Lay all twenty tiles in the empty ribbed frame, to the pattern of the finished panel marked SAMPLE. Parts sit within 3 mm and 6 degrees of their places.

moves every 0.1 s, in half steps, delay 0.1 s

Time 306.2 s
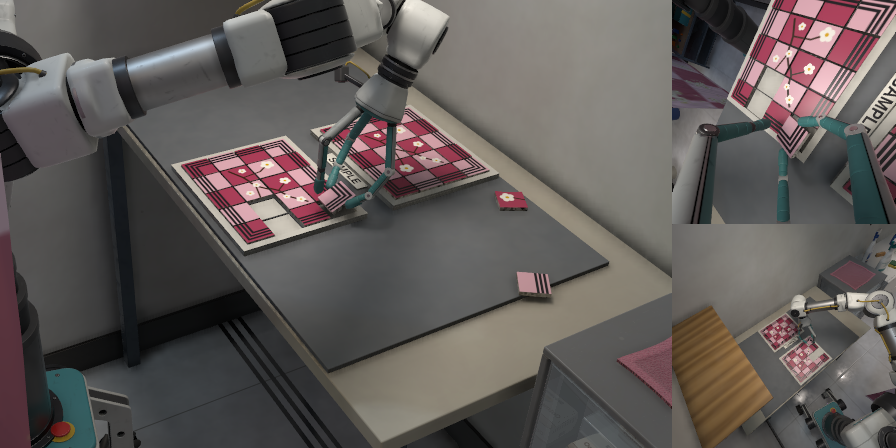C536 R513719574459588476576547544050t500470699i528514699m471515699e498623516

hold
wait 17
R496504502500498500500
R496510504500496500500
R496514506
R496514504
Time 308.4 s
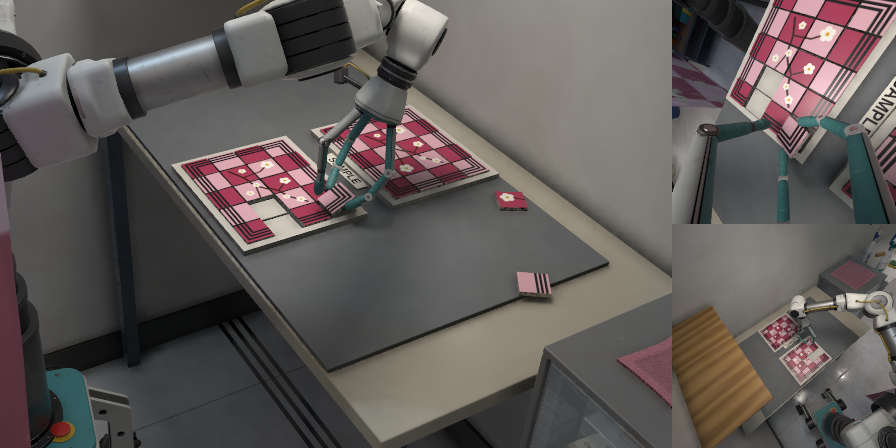C536 R513720574459588475575547546050t500470699i528514699m471515699e498624517

R494510500
R492506497
hold
hold
hold
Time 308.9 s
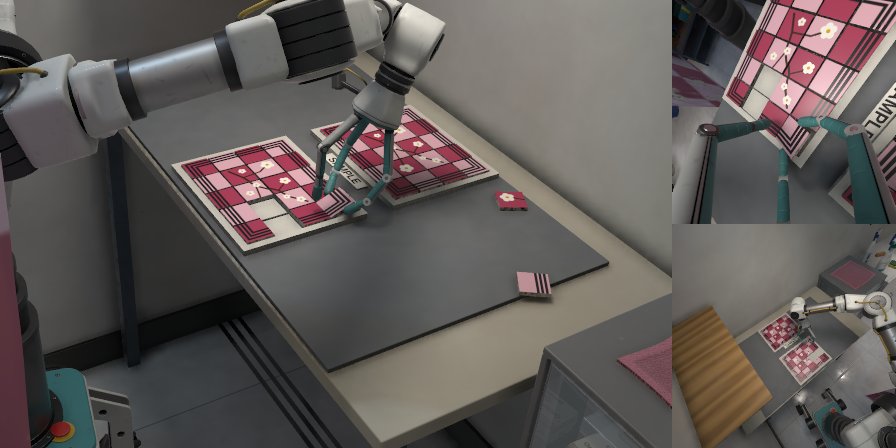C536 R512722574460588475575547546050t500470699i528515699m471516699e498625517

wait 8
Rt500499500i496499499m504499499
Rt500492501i502503500m498503500
R496496500t500484501i511508500m489507500
R498492498500498500500t500482500i514510500m486509500
R510480493502486500500t500488500i514509500
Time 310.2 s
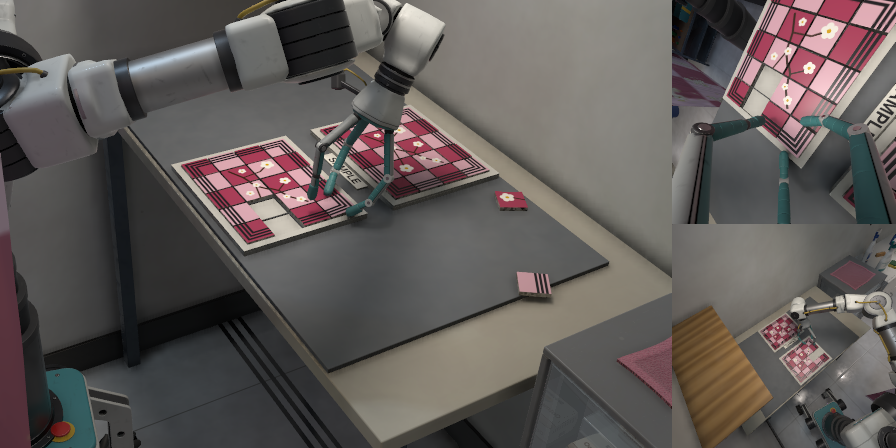C536 R512722574460588475575547546069t500458700i534519699m464521699e498625517

R525472484502470498500t500495500i511507500m495503500
R550470470502448498500i504503500
R569474457502430496500i499500500e499500508
R583484448502416498500e500504504
R590490444502408496500e503504490
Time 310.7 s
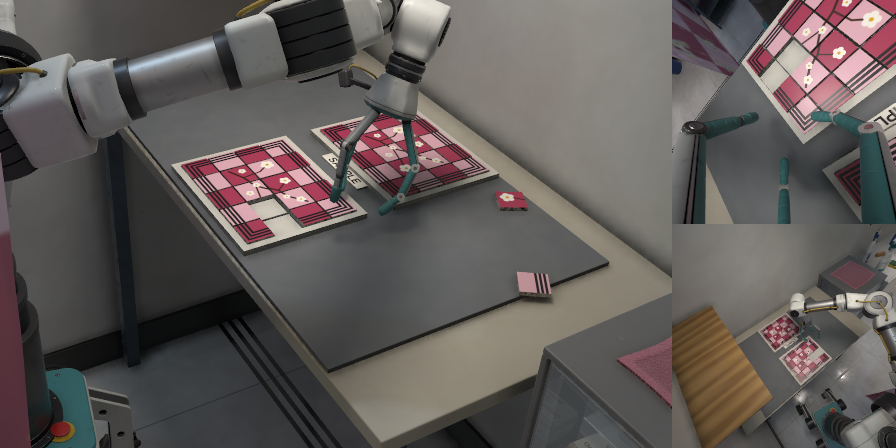C536 R521717569469589467560546566090t500450699i546527699m457525699e498624517

R592494441502404498500i499499500e506508476
R594498443504404498500e507506459
R594496443504404498500e504498446
R594496443504404498500e504498436
R594498441504404500500
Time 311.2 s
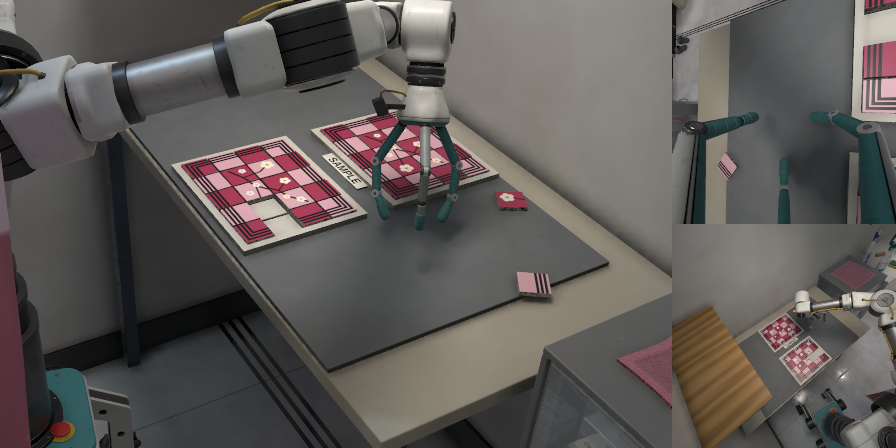C536 R547716553502591458494542590088t500450699i544525699m457525699e499624510

R594500441502404500500
R594498443504404502500e498510410
R594498445504404502500
R596498445502404502500
R594502445502404500500
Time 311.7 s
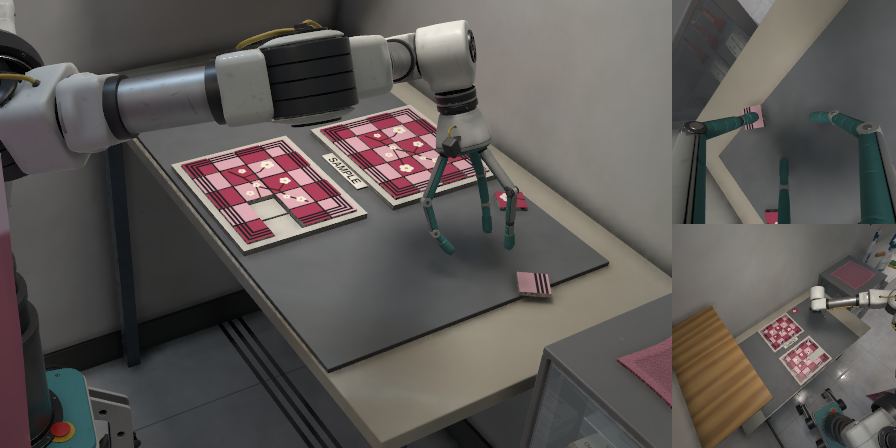C536 R571717541528592473433539563088t500450699i544525699m457525699e499625490

R589508448502410500500e491532424
R579516452502420502500e494532446
R560524466500438500500
R539528479500458500500
R517520491500478498500
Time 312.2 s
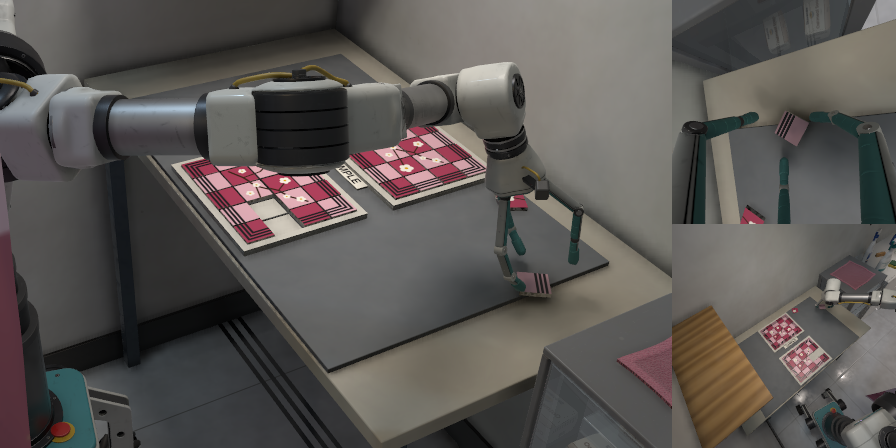C536 R590721532537593495408537512088t500450699i544525699m457525699e497631475

hold
hold
R498496500500498500500
R498496500
R498496500500500500500
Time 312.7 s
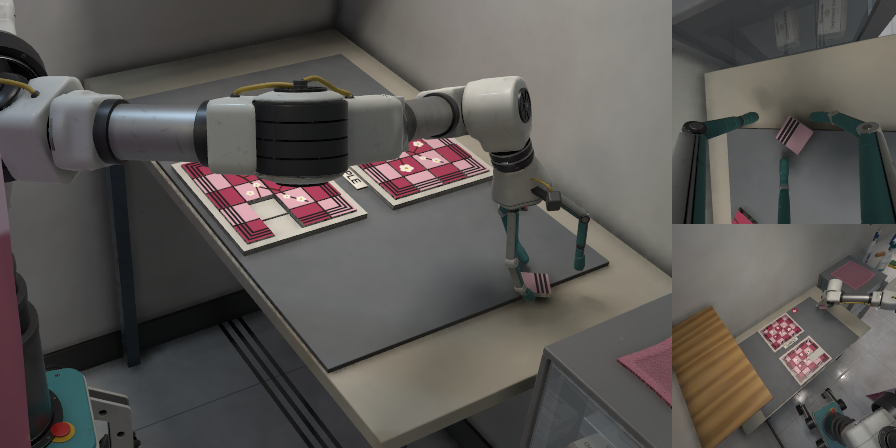C536 R592723531537593498407537506088t500450699i544525699m457525699e497633473

hold
hold
R494512502t500506500i495497500m505497500
R492524505t500511500i490494500m510494500
R492524503t500512500i490494500m510494500
R496510502t500512500i490494500m510494500
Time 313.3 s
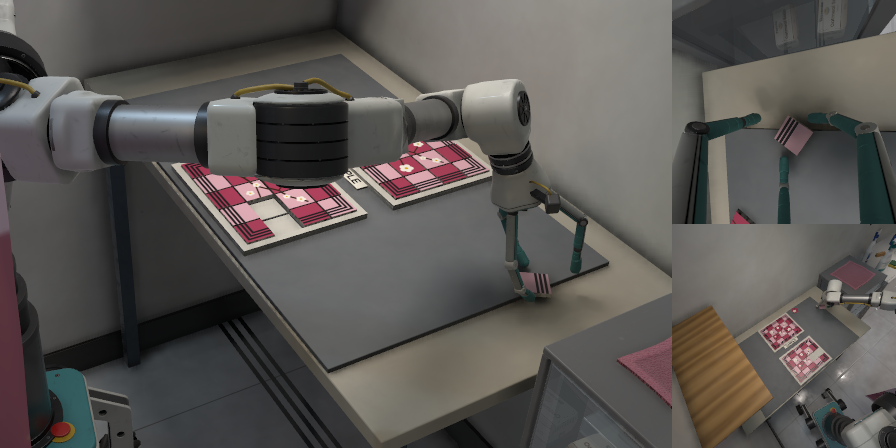C536 R591725532537593497407537506076t500456700i539522699m462522699e497634473

Rt500512500i490494500m510494501
Rt500505500i491495500m510495500
Rt500504500i496498500m505499500
R498496498498502500500t500503499i496498499m505499499
R494480500i495498499m506499499
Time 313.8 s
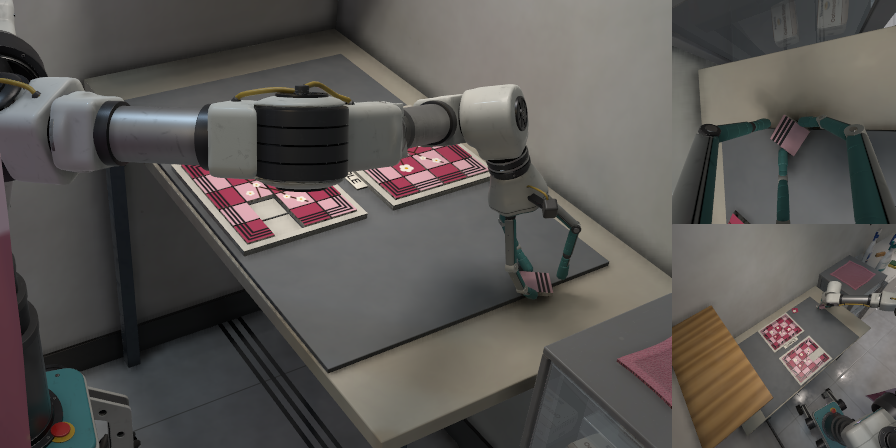C536 R591726532537593498407537506051t500470700i528515700m471515700e497635473

R484460503498506500500
R457438515500512504500t500501500i495499499e492466499
R427430523501522508500e488454499
R400442533503530512500e488458497
R382464538503534514500e490466499
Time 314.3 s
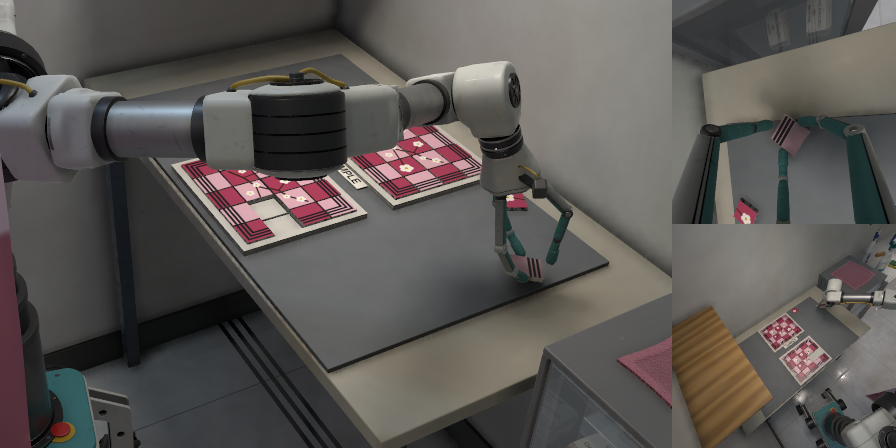C536 R587719533536593496407536511048t500474699i529514700m471515699e496629473

R372482539503538516500e492474501
R369490541505538516500e494476502
R367496541505540516500
R368500539507540516500
R368500537507540516500e494486498
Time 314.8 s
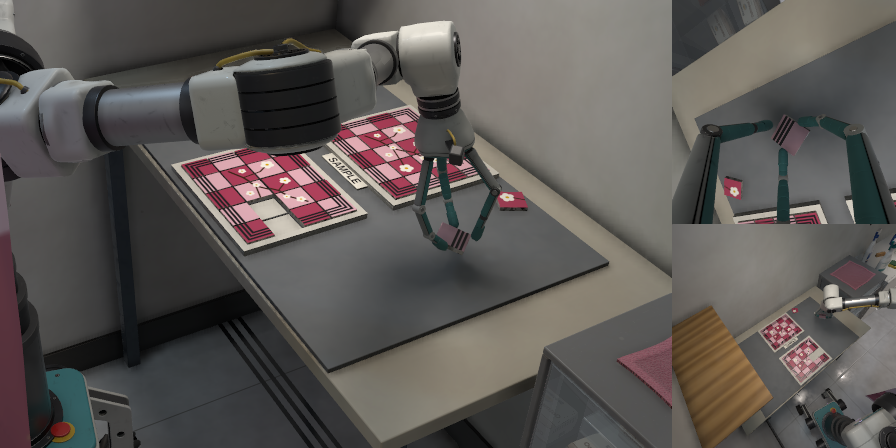C536 R559714541524597491411526537048t500474699i528514700m471515699e493622472

R366500537509538515500e494484500
R366496537509538515500
R364498539509540513500
R364500537511540513500
R366502537511538513500e496494494
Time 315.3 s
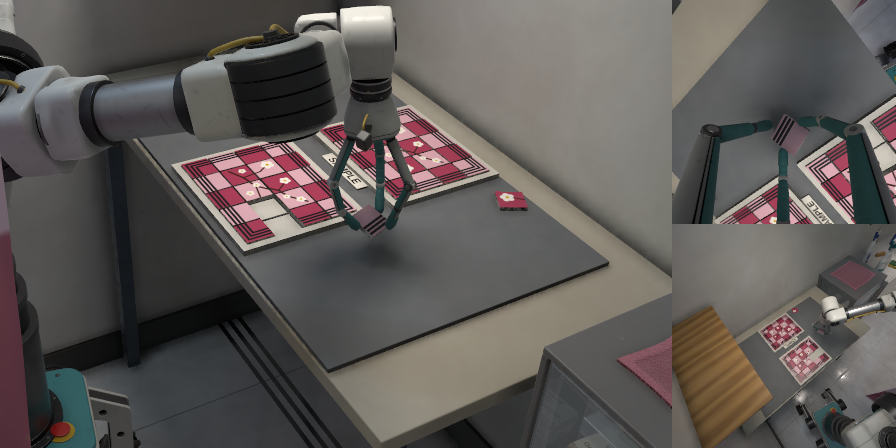C536 R525714551510599492427513567048t500474699i528514700m471515699e492618472

R374508535511536511500e496492494
R390518530511532509500e498496500
R415526524509524507500
R445526516506516506500
R472518508
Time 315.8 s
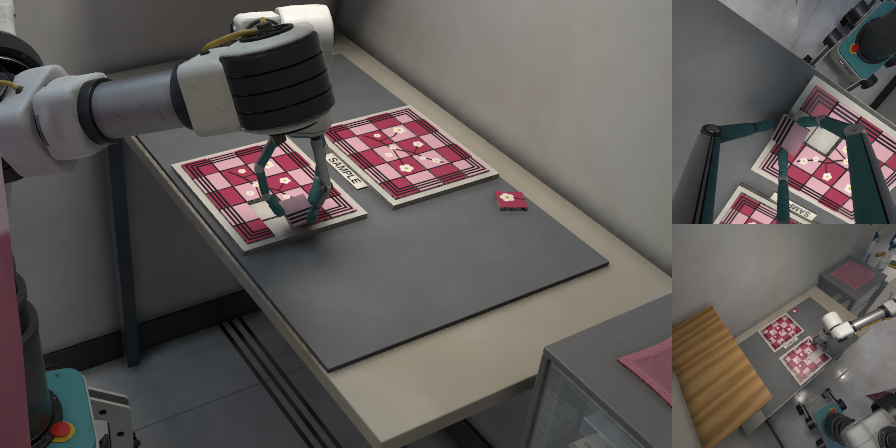C536 R499717558501600499446502584048t500474699i528514700m471515699e491616472

R488508503
hold
hold
hold
R496502504500504500500
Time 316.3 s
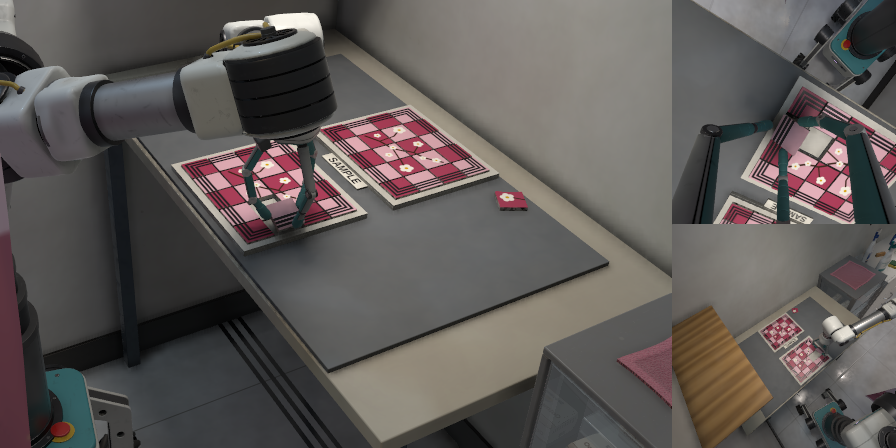C536 R495720559500600500449500586048t500474699i528514700m471515699e492618472

R494508504500508500500
R492514505
R494516504
R496514502
R498510500
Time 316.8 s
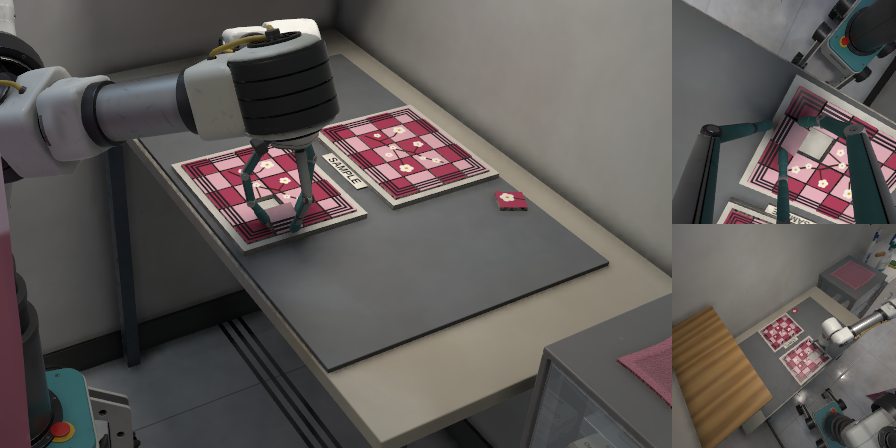C536 R494723560500600500452500588048t500474699i528514700m471515699e492619473

hold
Rm505498499
R498500500
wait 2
R500500500t500498500i497499499m503499499
R500500498t500489501i504504500m496503500
R500496498t500479501i512508500m488508500
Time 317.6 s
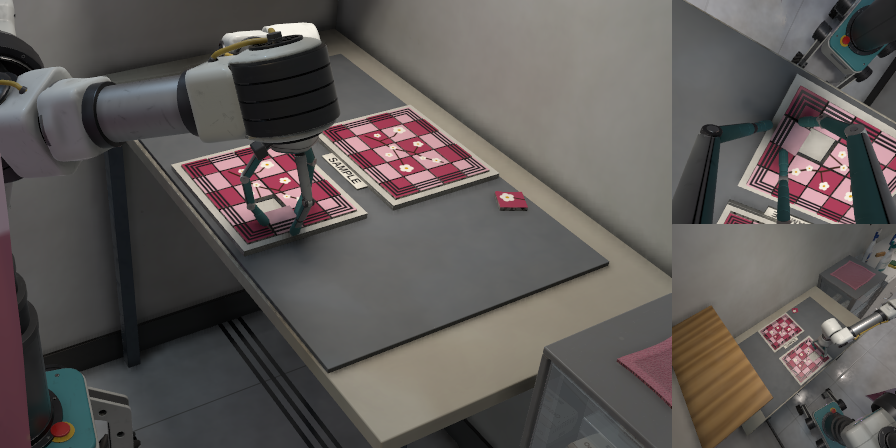C536 R494724560500600500452499588049t500474699i529515699m471516699e493620473

R502492500t500480500i514509500m486509500
R515480507498496498500t500488500i513508500m487508500
R535468516496488496500i505503500m495503500
R572464525494476494500m499500500e507488538
R605470535489464493500e512490551
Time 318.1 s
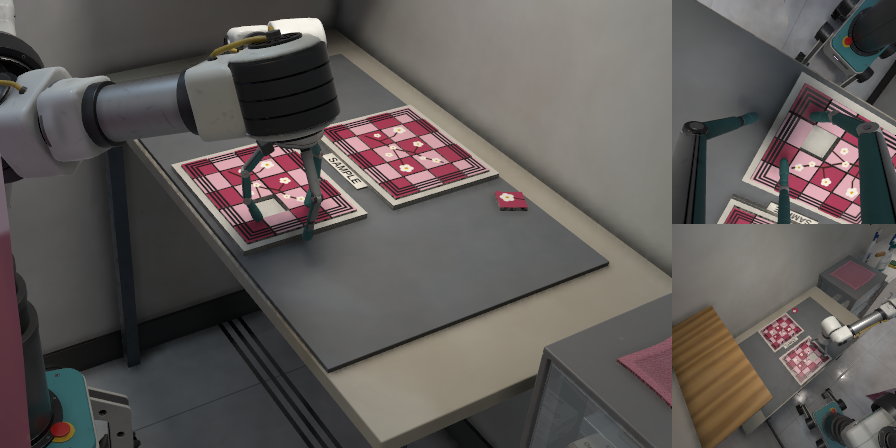C536 R498721560500600499450501586090t500450700i544526699m456526699e493619474

R629480541487456489500e519502567
R637490545487452489500e523516573
R642494546489452487500e521522573
R642496546491450485500e519524575
R644496546491450483500e517528571
